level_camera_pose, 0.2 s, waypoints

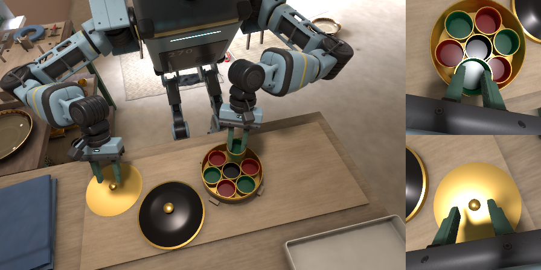R -306 608 279, 1 87 -49, -100 0 -2, 44. L 68 573 354, -9 90 -43, -98 0 21, 26. Camera 671, -4 82 57, 100 5 0
R423652320501587451400500498044 L517643338491590457402500521026

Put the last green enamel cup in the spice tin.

L517644339491590457402500521030
